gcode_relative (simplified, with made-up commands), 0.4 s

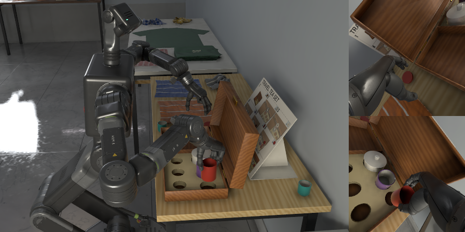R 359 -261 130, 0 0 -100, 85 53 0, 48, tips 15 13 125, 24 75 125, 5 77 125, -10 43 56, -22 42 51. L 378 234 102, 0 0 -100, -86 50 0, 81, tips 15 1 124, 24 -95 126, 6 -94 125, -10 -40 66, -22 -39 60. Base. Camera 169 -1334 870, 6 89 -45, 100 -7 -1

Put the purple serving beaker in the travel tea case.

T1 G91 G1 X0.0 Y5.9 Z-19.8 A0.0 B0.0 C0.0 S33.6
T2 G91 G1 X47.8 Y11.3 Z-21.9 A0.1 B-0.3 C13.9 S81.1
